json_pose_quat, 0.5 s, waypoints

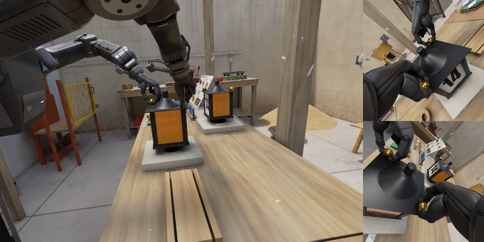R 548 -38 221, 0 0 -100, 67 74 -1, 15, tips 6 25 103, 20 52 104, 5 54 104, -8 34 49, -18 33 44. L 474 106 222, 0 0 -100, -88 48 1, 16, tips 13 -24 104, 20 -52 105, 5 -54 105, -8 -35 48, -18 -35 43. Base. Camera 291 -609 339, 38 88 -28, 91 -41 -8
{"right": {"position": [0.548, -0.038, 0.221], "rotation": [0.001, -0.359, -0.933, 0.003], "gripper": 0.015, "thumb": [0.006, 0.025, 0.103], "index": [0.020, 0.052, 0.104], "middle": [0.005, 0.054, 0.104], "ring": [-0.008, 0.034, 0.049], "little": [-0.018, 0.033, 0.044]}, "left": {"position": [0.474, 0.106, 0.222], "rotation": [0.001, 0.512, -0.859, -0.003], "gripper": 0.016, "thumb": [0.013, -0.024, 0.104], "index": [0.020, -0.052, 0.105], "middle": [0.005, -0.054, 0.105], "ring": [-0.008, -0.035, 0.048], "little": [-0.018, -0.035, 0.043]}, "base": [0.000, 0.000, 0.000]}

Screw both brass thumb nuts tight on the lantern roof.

{"right": {"position": [0.549, -0.038, 0.221], "rotation": [-0.001, -0.490, -0.872, 0.001], "gripper": 0.000, "thumb": [0.021, 0.054, 0.091], "index": [0.019, 0.043, 0.101], "middle": [0.005, 0.043, 0.099], "ring": [-0.009, 0.035, 0.047], "little": [-0.018, 0.034, 0.043]}, "left": {"position": [0.474, 0.107, 0.222], "rotation": [0.000, 0.385, -0.923, -0.001], "gripper": 0.001, "thumb": [0.016, -0.052, 0.092], "index": [0.018, -0.041, 0.101], "middle": [0.005, -0.042, 0.099], "little": [-0.018, -0.034, 0.044]}}
